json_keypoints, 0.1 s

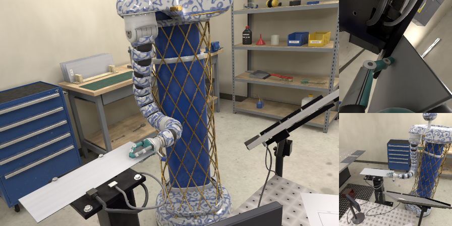R 553 -275 6, 70 -71 3, -2 2 100, 0, tips 0 -12 146, 5 1 145, -5 1 145. Camera 1598 -69 613, -93 -2 -37, 2 99 -11
{"arm": {"points": [468.8, -189.5, 2.5, 553.3, -275.0, -3.7, 552.8, -274.6, 16.3], "thumb": [0.0, -11.5, 146.0], "index": [5.3, 1.4, 145.4], "middle": [-5.4, 1.4, 145.3]}}

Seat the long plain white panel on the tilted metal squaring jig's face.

{"arm": {"points": [468.5, -189.8, 0.7, 554.8, -275.5, -19.2, 552.1, -273.0, 36.4], "thumb": [0.0, 17.0, 127.1], "index": [-26.5, -15.4, 114.6], "middle": [26.6, -15.5, 114.9]}}
